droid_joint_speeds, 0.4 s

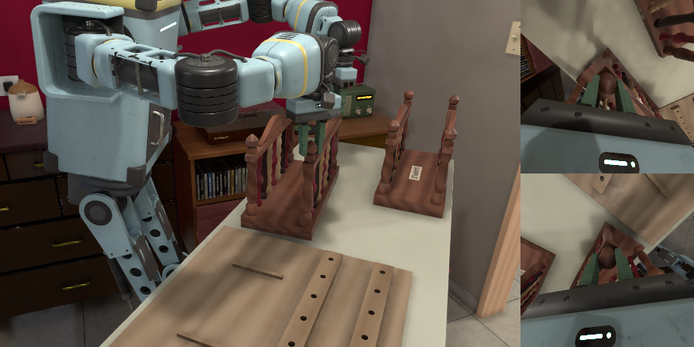R joints 94 44 -84 101 -93 94 -59, 460 -218 229, 0 0 -100, -89 -45 0, 28. L joints 113 16 -116 66 112 -76 62, 563 125 229, 0 0 -100, 30 -95 0, 28. Torso joints 512. Base. Camera 373 -1125 585, -3 91 -42, 100 4 2

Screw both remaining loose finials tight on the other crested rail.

[-0.01, 0.00, 0.01, 0.00, -0.01, 0.01, 2.10, 1.00, -0.08, 0.04, 0.18, 0.01, -0.16, -0.09, -2.06, 1.00, -0.001, 0.000, 0.000, 0.000]
